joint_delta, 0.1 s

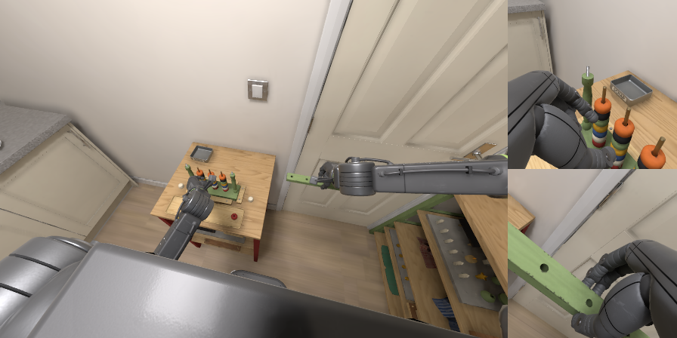R joints 103 45 -128 129 38 -65 104, 459 -148 1099, 0 0 -100, 100 -1 0, 23, tips 12 22 104, 20 57 105, 6 58 105, -8 36 47, -18 35 43. L joints -19 16 -9 126 -30 -69 110, 431 272 1012, 65 -17 -74, -26 -97 -1, 18, tips 13 -18 104, 13 -61 105, 5 -36 62, -8 -34 55, -18 -33 50. Torso joints 921. Base. Head 12 54. Camera 124 15 1581, 57 12 -81, 21 -98 0

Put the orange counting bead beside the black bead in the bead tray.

R498514496503493503493485t501515496i499493498m500493498r500500500l500500500 L532435506432415480561504t500503501i500497501m500500500r500500501l500500500 B500500500
